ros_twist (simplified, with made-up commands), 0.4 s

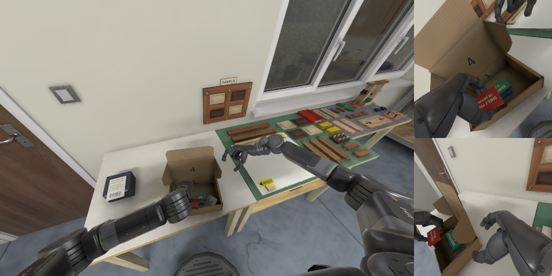R 461 -186 171, -37 65 -67, 88 48 -1, 61, tips 15 9 124, 24 85 125, 6 85 125, -10 40 66, -21 39 60. L 348 21 116, 0 1 -100, -100 9 0, 42, tips 15 -15 124, 24 -72 126, 6 -72 125, -10 -43 56, -22 -42 51. Base. Camera 74 -15 709, 73 -11 -67, -15 -99 0

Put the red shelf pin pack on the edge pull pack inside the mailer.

right_twist: {linear: {x: 0.001, y: 0.001, z: 0.000}, angular: {x: 0.00, y: 0.00, z: 0.00}}
right_gripper: {position: 0.061}
right_thumb: {thumb_x: 0.000, thumb_y: 0.000, thumb_z: 0.000}
right_index: {index_x: 0.000, index_y: 0.000, index_z: 0.000}
right_middle: {middle_x: 0.000, middle_y: 0.000, middle_z: 0.000}
right_ring: {ring_x: 0.000, ring_y: 0.000, ring_z: 0.000}
right_little: {little_x: 0.000, little_y: 0.000, little_z: 0.000}
left_twist: {linear: {x: 0.089, y: -0.029, z: -0.119}, angular: {x: 0.00, y: 0.02, z: 0.22}}
left_gripper: {position: 0.027}
left_thumb: {thumb_x: 0.000, thumb_y: 0.000, thumb_z: 0.000}
left_index: {index_x: 0.000, index_y: 0.000, index_z: 0.000}
left_middle: {middle_x: 0.000, middle_y: 0.000, middle_z: 0.000}
left_ring: {ring_x: 0.000, ring_y: 0.000, ring_z: 0.000}
left_little: {little_x: 0.000, little_y: 0.000, little_z: 0.000}
cmd_vel: {linear: {x: 0.000, y: 0.000}, angular: {z: 0.000}}
